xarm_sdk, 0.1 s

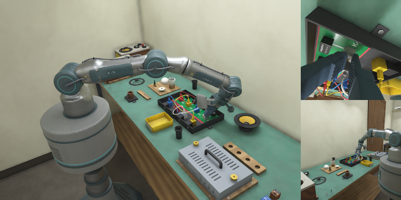R 509 -462 49, 4 53 -85, -99 16 6, 9. Base. Camera -428 -949 784, 62 60 -51, 65 -75 -10
arm.set_servo_cartesian([508.7, -461.8, 49.3, 176.2, 31.9, -101.2])
arm.set_gripper_position(84)
base.move(0.0, 0.0, 0.0)

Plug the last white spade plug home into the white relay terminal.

arm.set_servo_cartesian([508.0, -458.7, 39.1, 175.9, 31.5, -105.9])
arm.set_gripper_position(0)
base.move(0.0, -0.1, 0.0)
